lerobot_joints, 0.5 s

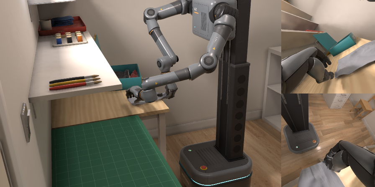R joints 83 20 -119 103 74 -37 -16, 361 30 802, 21 -38 -90, -47 77 -44, 0, tips 15 46 121, 24 54 125, 6 56 124, -13 49 121. L joints 27 26 -26 61 115 -56 -94, 593 74 835, 18 -59 -79, -24 75 -61, 25, tips 17 -26 124, 25 -67 125, 6 -67 125, -14 -68 121. Torso joints 756. Base. Camera 979 1785 1581, -22 -90 -38, -96 27 -6
{"right_j1.pos": 82.6, "right_j2.pos": 20.5, "right_j3.pos": -118.6, "right_j4.pos": 103.2, "right_j5.pos": 74.0, "right_j6.pos": -37.0, "right_j7.pos": -16.2, "right_grip.pos": 0, "right_thumb_x.pos": 14.8, "right_thumb_y.pos": 45.8, "right_thumb_z.pos": 120.6, "right_index_x.pos": 24.1, "right_index_y.pos": 54.5, "right_index_z.pos": 124.8, "right_middle_x.pos": 5.6, "right_middle_y.pos": 55.6, "right_middle_z.pos": 124.4, "right_ring_x.pos": -12.8, "right_ring_y.pos": 49.2, "right_ring_z.pos": 120.8, "left_j1.pos": 27.3, "left_j2.pos": 26.0, "left_j3.pos": -25.9, "left_j4.pos": 60.6, "left_j5.pos": 115.4, "left_j6.pos": -55.8, "left_j7.pos": -94.0, "left_grip.pos": 26, "left_thumb_x.pos": 16.8, "left_thumb_y.pos": -26.0, "left_thumb_z.pos": 123.8, "left_index_x.pos": 25.4, "left_index_y.pos": -67.2, "left_index_z.pos": 124.6, "left_middle_x.pos": 5.6, "left_middle_y.pos": -67.2, "left_middle_z.pos": 124.8, "left_ring_x.pos": -14.4, "left_ring_y.pos": -67.5, "left_ring_z.pos": 121.0, "t1.pos": 756.3, "forward.pos": 0.0, "left.pos": 0.0, "turn_left.pos": 0.0}

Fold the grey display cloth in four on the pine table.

{"right_j1.pos": 82.6, "right_j2.pos": 20.5, "right_j3.pos": -118.6, "right_j4.pos": 103.2, "right_j5.pos": 74.0, "right_j6.pos": -37.0, "right_j7.pos": -16.2, "right_grip.pos": 0, "right_thumb_x.pos": 19.9, "right_thumb_y.pos": 62.2, "right_thumb_z.pos": 113.2, "right_index_x.pos": 23.2, "right_index_y.pos": 40.0, "right_index_z.pos": 118.6, "right_middle_x.pos": 5.6, "right_middle_y.pos": 48.1, "right_middle_z.pos": 121.1, "right_ring_x.pos": -12.8, "right_ring_y.pos": 49.1, "right_ring_z.pos": 120.8, "left_j1.pos": 29.6, "left_j2.pos": 31.5, "left_j3.pos": -37.6, "left_j4.pos": 73.9, "left_j5.pos": 103.1, "left_j6.pos": -46.6, "left_j7.pos": -73.9, "left_grip.pos": 38, "left_thumb_x.pos": 16.8, "left_thumb_y.pos": -20.2, "left_thumb_z.pos": 123.8, "left_index_x.pos": 25.5, "left_index_y.pos": -73.1, "left_index_z.pos": 124.6, "left_middle_x.pos": 5.6, "left_middle_y.pos": -73.1, "left_middle_z.pos": 124.8, "left_ring_x.pos": -14.6, "left_ring_y.pos": -73.4, "left_ring_z.pos": 121.0, "t1.pos": 756.3, "forward.pos": 0.0, "left.pos": 0.0, "turn_left.pos": 0.0}
